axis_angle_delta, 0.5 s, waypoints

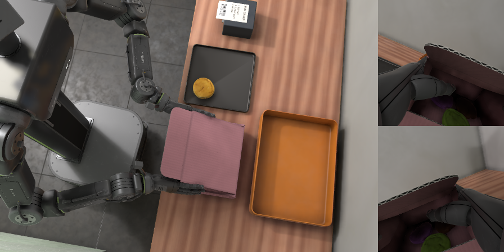R 508 -129 118, 42 80 -43, 90 -43 8, 72, tips 33 41 100, 26 122 79, 4 129 85, -15 122 81, -34 103 72. L 499 -5 115, 53 -73 -43, -83 -56 -8, 72, tips 33 -41 100, 32 -124 76, 1 -127 88, -17 -121 83, -33 -104 71. Base. Camera 564 -309 1284, -6 26 -96, 97 23 0

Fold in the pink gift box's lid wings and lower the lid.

right position: 0.8 -0.8 0.8; rotation: 0.68 0.41 -0.61 3.4; gripper: 6.7; thumb: 0.0 0.0 0.0; index: -1.4 -1.1 1.0; middle: -0.1 0.1 0.1; ring: 0.0 -0.1 0.0; little: 0.0 0.0 0.0
left position: 0.7 0.9 1.0; rotation: -0.69 0.26 0.67 3.2; gripper: 6.5; thumb: 0.0 0.0 0.0; index: -2.1 1.4 1.5; middle: 0.2 -0.2 -0.2; ring: 0.1 -0.2 -0.2; little: 0.0 0.0 0.0
base: 0.0 0.0 0.0
